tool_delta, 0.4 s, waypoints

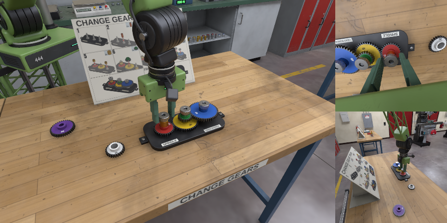R -17 364 440, 0 100 0, -85 0 -52, 40. Base. Camera 1279, -1 61 79, 100 2 0

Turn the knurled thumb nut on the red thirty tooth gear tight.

R500500500500500422500 B500500500
